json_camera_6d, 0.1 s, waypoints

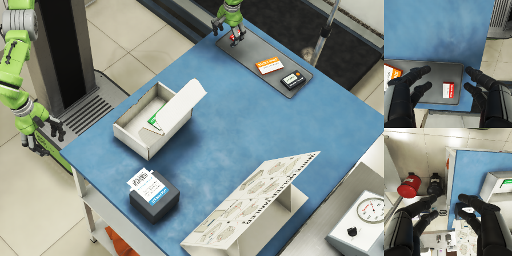R -419 43 1548, 26 63 73, 62 -69 37, 40, tips 18 -28 146, 18 28 147, -18 28 147, -18 -28 147. L 135 -353 2020, -5 55 83, -75 -57 33, 66, tips 19 41 147, 18 -41 146, -18 -41 147, -18 42 146. Base. Camera 1581, 7 -53 -84
{"right": {"position": [-0.419, 0.043, 1.548], "rotation": [-0.742, -0.356, 0.569, 0.617, -0.694, 0.371], "gripper": 0.040, "thumb": [0.018, -0.028, 0.146], "index": [0.018, 0.028, 0.147], "middle": [-0.018, 0.028, 0.147], "ring": [-0.018, -0.028, 0.147]}, "left": {"position": [0.135, -0.353, 2.020], "rotation": [-0.659, 0.608, -0.443, -0.750, -0.571, 0.332], "gripper": 0.066, "thumb": [0.019, 0.041, 0.147], "index": [0.018, -0.041, 0.146], "middle": [-0.018, -0.041, 0.147], "ring": [-0.018, 0.042, 0.146]}, "base": [0.000, 0.000, 0.000]}

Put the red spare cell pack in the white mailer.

{"right": {"position": [-0.420, 0.043, 1.548], "rotation": [-0.743, -0.363, 0.563, 0.618, -0.696, 0.367], "gripper": 0.040, "thumb": [0.018, -0.028, 0.146], "index": [0.018, 0.028, 0.146], "middle": [-0.018, 0.028, 0.147], "ring": [-0.018, -0.028, 0.147]}, "left": {"position": [0.155, -0.370, 2.040], "rotation": [-0.662, 0.608, -0.438, -0.747, -0.579, 0.327], "gripper": 0.066, "thumb": [0.019, 0.041, 0.147], "index": [0.018, -0.042, 0.146], "middle": [-0.018, -0.042, 0.146], "ring": [-0.018, 0.042, 0.146]}, "base": [0.000, 0.000, 0.000]}
